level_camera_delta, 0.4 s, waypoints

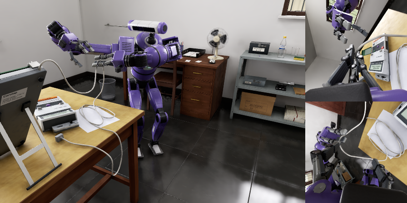R -392 288 1275, 71 65 -29, -59 76 26, 108. L -303 290 1204, -98 9 17, 16 84 52, 1. Camera 1376, 0 40 92, 100 -1 0

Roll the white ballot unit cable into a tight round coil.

R528559488500512486500 L505486506488506494499
